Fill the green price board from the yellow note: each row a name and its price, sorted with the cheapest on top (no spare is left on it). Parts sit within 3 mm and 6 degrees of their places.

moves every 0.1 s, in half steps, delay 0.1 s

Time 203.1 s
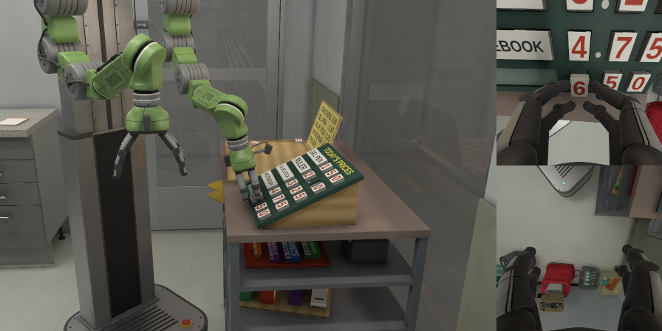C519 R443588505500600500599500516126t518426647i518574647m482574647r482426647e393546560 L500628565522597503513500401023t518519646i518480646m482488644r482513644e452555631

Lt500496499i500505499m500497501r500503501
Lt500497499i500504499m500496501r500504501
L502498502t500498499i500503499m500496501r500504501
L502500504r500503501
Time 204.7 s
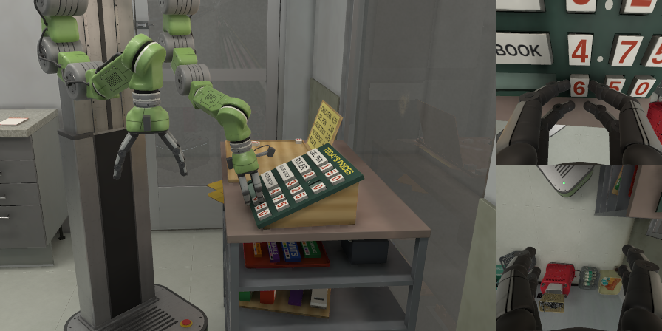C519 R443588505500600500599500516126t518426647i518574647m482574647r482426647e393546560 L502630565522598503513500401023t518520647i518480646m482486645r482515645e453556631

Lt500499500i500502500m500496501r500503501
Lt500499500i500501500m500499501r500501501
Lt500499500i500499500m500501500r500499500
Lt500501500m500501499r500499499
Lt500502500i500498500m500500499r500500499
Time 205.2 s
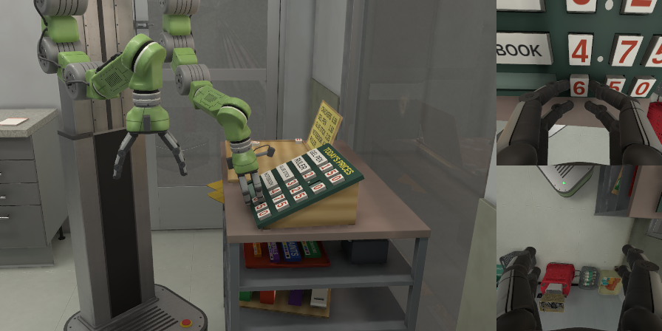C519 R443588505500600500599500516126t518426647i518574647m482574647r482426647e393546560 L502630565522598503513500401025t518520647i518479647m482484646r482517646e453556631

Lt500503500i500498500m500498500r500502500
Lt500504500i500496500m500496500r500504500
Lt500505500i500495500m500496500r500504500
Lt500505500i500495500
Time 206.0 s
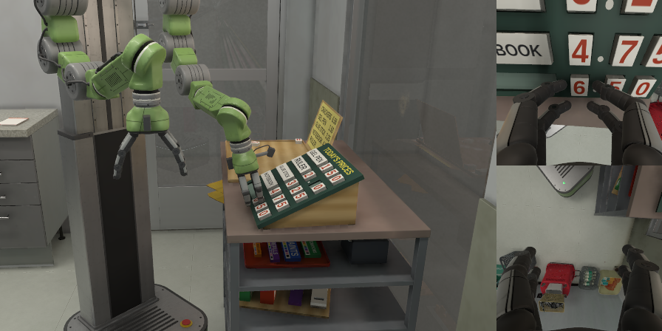C519 R443588505500600500599500516126t518426647i518574647m482574647r482426647e393546560 L502630565522598503513500401038t518527646i518473646m482479645r482521645e453556631

L494488502i500497501m500496501r500504501
L488476500i500499500m500496500r500504500
L498464512500500502500t500499500i500502500m500497500r500503500e498482508
L517454535500502504500i500503500
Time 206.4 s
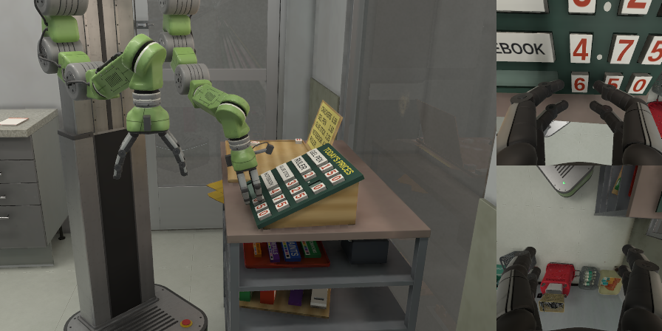C519 R443588505500600500599500516126t518426647i518574647m482574647r482426647e393546560 L501627565522598503513500401043t518529647i518469646m482474646r482526646e452555631

L540452561500504506500
L555456580500508506500
L563458592502510508500
L561458596502510508500
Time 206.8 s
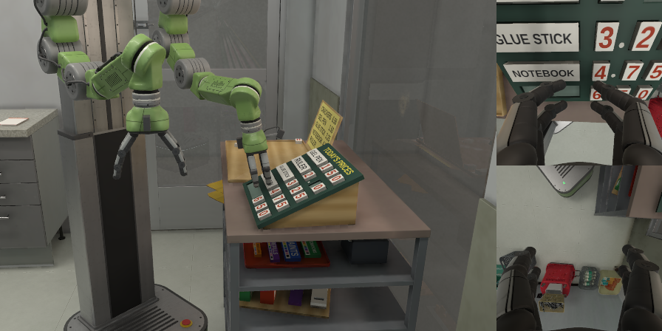C519 R443588505500600500599500516126t518426647i518574647m482574647r482426647e393546560 L509618578518598502509500400040t518528647i518472647m482473646r482527646e452552637

L559460598502508508500
L555462600500508508500
L553464602500510510500
L552466604502510508500e515492516
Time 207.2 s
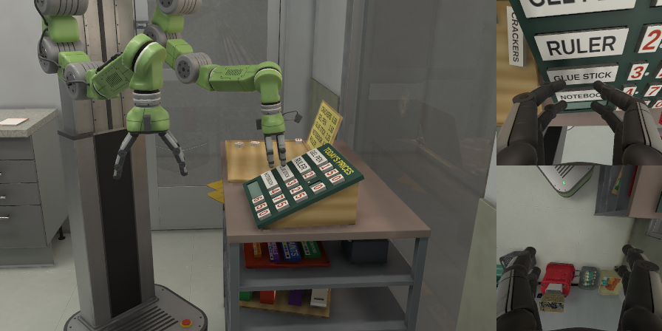C519 R443588505500600500599500516126t518426647i518574647m482574647r482426647e393546560 L521610598511599501503500400040t518528647i518472647m482473646r482527646e453548644

Re502500498 L552472608502510508500e520504511
L550480608502510508500
L550492608500510508500
L550506608500510508500
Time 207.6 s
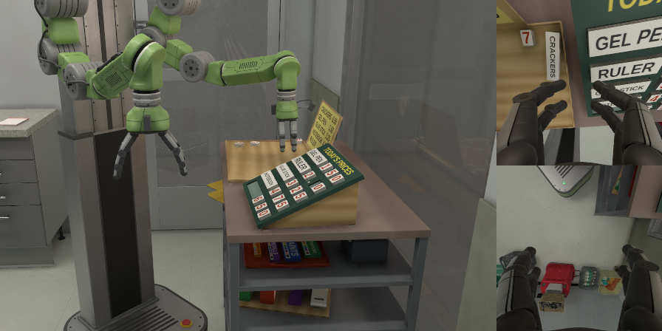C519 R443588505500600500599500516126t518426647i518574647m482574647r482426647e393546560 L532605619505600500495500400040t518528647i518472647m482473646r482527646e456547647

L543532595500508508500
L534562571502506506500
L521584537
L510588508502502500500
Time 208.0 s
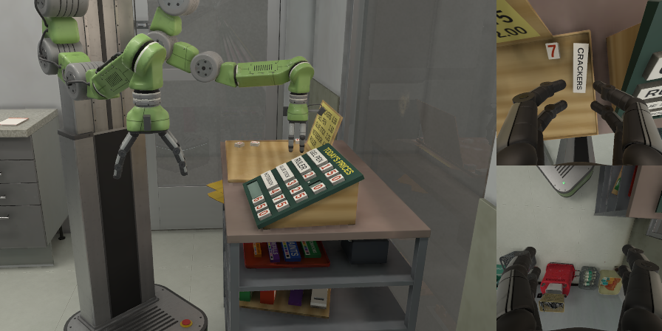C519 R443588505500600500599500516126t518426647i518574647m482574647r482426647e393546560 L540614637500600500490500401040t518528647i518472647m482473646r482527646e463547649

L502578492
L498562488
L498540492
hold
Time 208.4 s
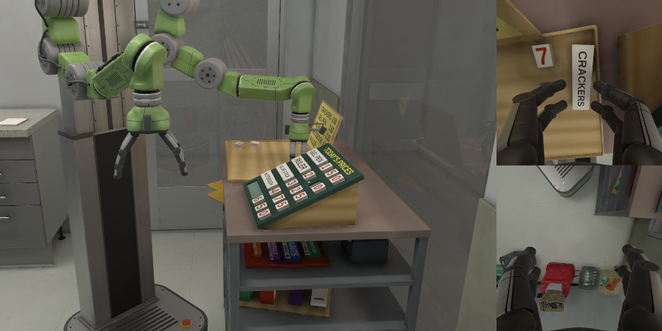C519 R443588505500600500599500516126t518426647i518574647m482574647r482426647e393546560 L541629636499600500490500401040t518528647i518472647m482473646r482527646e466553649

hold
L498498500
hold
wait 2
L496498498
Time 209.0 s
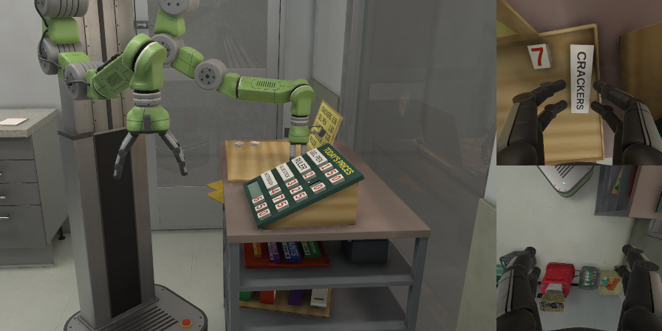C519 R443588505500600500599500516126t518426647i518574647m482574647r482426647e393546560 L541630635500600500490500401040t518528647i518472647m482473646r482527646e466554649

hold
hold
L498500500
L498510500
L498520500
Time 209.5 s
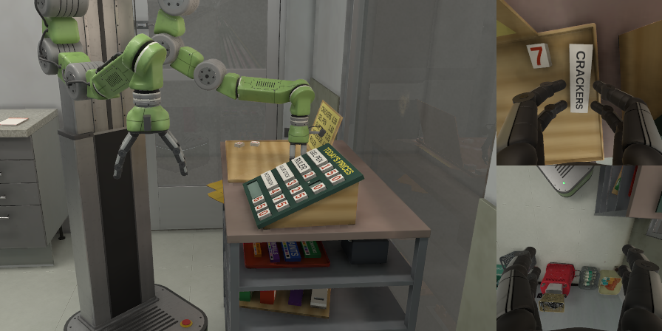C519 R443588505500600500599500516126t518426647i518574647m482574647r482426647e393546560 L541630635500600500490500401040t518528647i518472647m482473646r482527646e466554649

L498518500
L500508502
L498502508
L498500512
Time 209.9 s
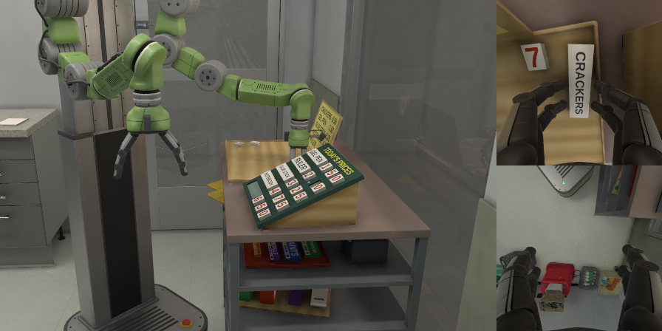C519 R443588505500600500599500516126t518426647i518574647m482574647r482426647e393546560 L541633635500600500490500401040t518528647i518472647m482473646r482527646e466555649

L499500516
L499502516
L498504510
L498506504t500497500i500503500m500502500r500498500
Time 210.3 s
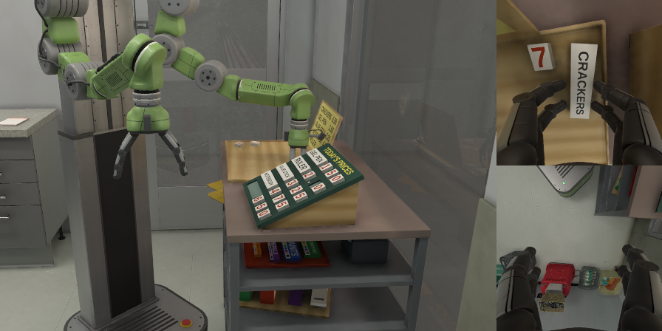C519 R443588505500600500599500516126t518426647i518574647m482574647r482426647e393546560 L541634638500600500490500401040t518528647i518472647m482473646r482527646e466555649

L500506502t500494499i500508499m500508499r500493499
L498504500t500482494i500526491m500526491r500475491
L498500500t500472487i500539480m500539480r500461480
L498496500t500472487i500539479m500539479r500461479
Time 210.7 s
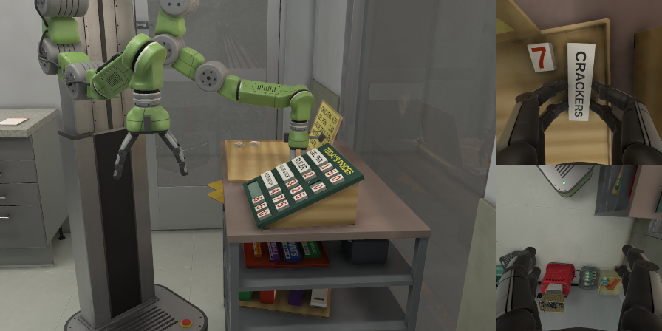C519 R443588505500600500599500516126t518426647i518574647m482574647r482426647e393546560 L541635638500600500490500401030t518524646i518477646m482477646r482523646e467555649

L498486502t500475489i500535483m500535483r500465483
L498474500t500477491i500533485m500533485r500467485
L498462500t500478491i500532485m500532485r500468486
L498454500t500479492i500531486m500531486r500469487
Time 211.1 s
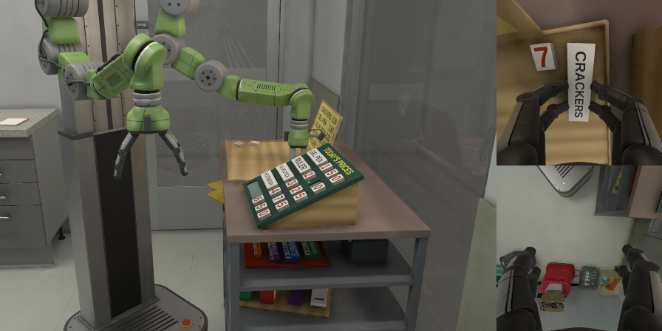C519 R443588505500600500599500516126t518426647i518574647m482574647r482426647e393546560 L541633638500600500490500401028t518522645i518478645m482478645r482522645e466555650

L498466500i500530487m500530487r500470487
L498484500t500480492i500529487
Lm500529488r500471488
hold
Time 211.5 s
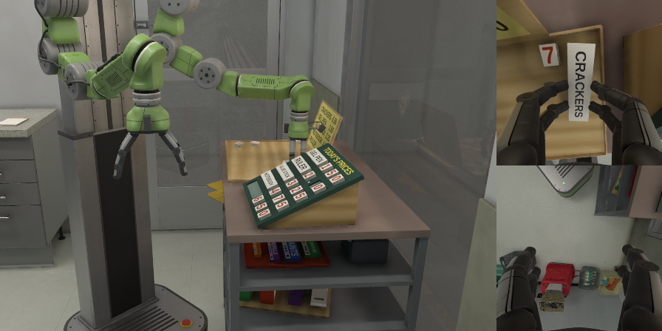C519 R443588505500600500599500516126t518426647i518574647m482574647r482426647e393546560 L541627638500600500490500401029t518523645i518478645m482478645r482522645e465553650

L498494502t500481493i500528488m500528488r500472488
L498470506
L496442510
L488422504500492498500
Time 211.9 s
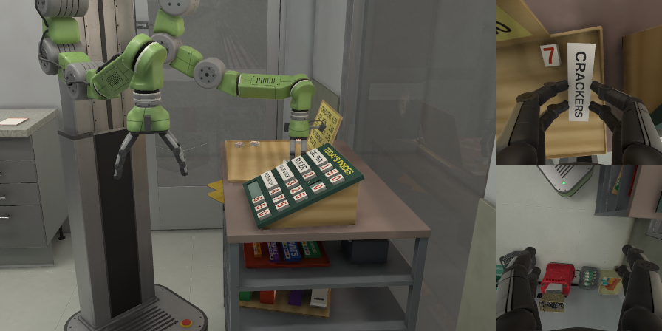C519 R443588505500600500599500516126t518426647i518574647m482574647r482426647e393546560 L541625639500600500489500401029t518523645i518478645m482478645r482522645e465552650

L480420493500482498500
L469436469500466498500
L460458445500450498500
L454478430500438502500
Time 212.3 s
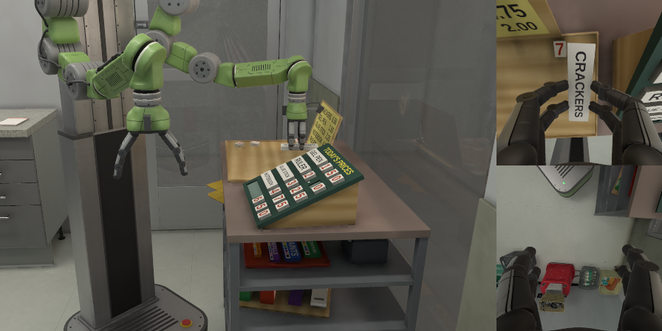C519 R443588505500600500599500516126t518426647i518574647m482574647r482426647e393546560 L538610637502600500502500400029t518523645i518478645m482478645r482522645e461548650

L451488424498434504500
L449498424498432504500e482504491
L447504426498432502500i500527489r500472489
R498498502 L445508426498432502500
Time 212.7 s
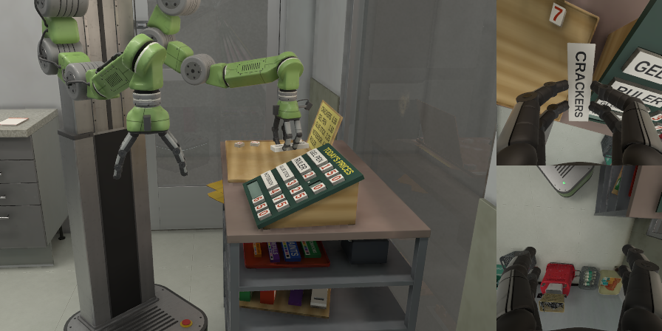C519 R443588505500600500599500516126t518426647i518574647m482574647r482426647e393546560 L528607622501600500545500411029t518523645i518478645m482478645r482522645e456550648

L444516428498432500500
L444520428498432500500
L444524432498432498500
L444528434498432492500t500482493i500526489m500527489r500473489
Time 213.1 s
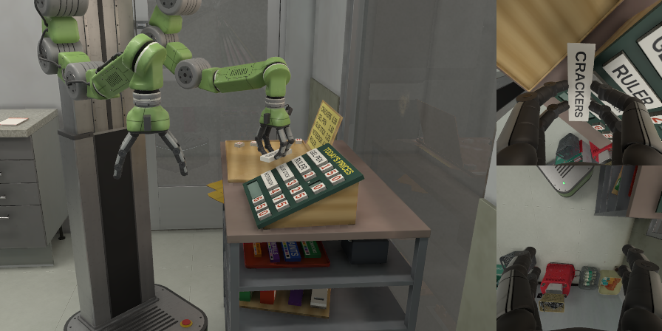C519 R443588505500600500599500516126t518426647i518574647m482574647r482426647e393546560 L517610606501600500581500442029t518523645i518478645m482478645r482522645e452553647

L444532440497434484500
L446534448497440474500
L448536456497444464500
L455538464495452458500
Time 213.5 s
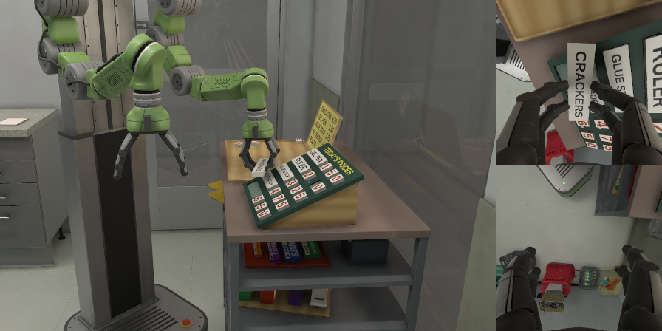C519 R443588505500600500599500516126t518426647i518574647m482574647r482426647e393546560 L507617594511599502598489484029t518523645i518478645m482478645r482523645e446560648

L463540471493460456500
L481542483495474466500
L498540492497488478500
L504524498498496490500
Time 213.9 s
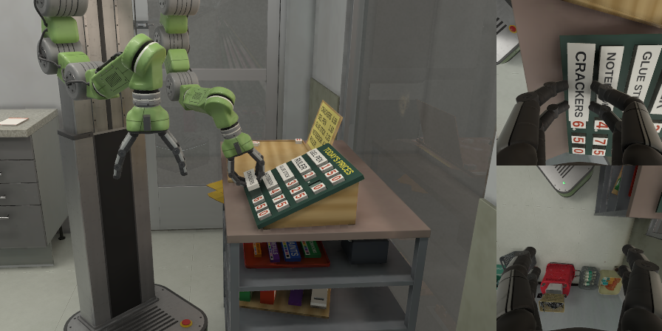C519 R443588505500600500599500516126t518426647i518574647m482574647r482426647e393546560 L500625587538592506592462511029t518523645i518478645m482478645r482522645e441565652

L502508502
hold
hold
hold
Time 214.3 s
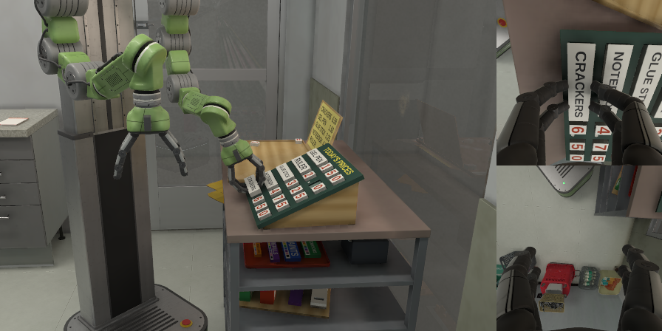C519 R443588505500600500599500516126t518426647i518574647m482574647r482426647e393546560 L501628587542591506590458513029t518523645i518478645m482478645r482522645e441566653

hold
hold
L500498502
hold
hold
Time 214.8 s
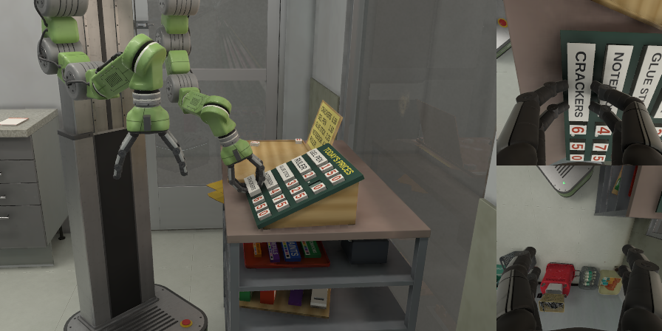C519 R443588505500600500599500516126t518426647i518574647m482574647r482426647e393546560 L501628587542591506590458513029t518523645i518478645m482478645r482522645e441566653

hold
L500504502500500498500
L502508504
L504508504
L504506502
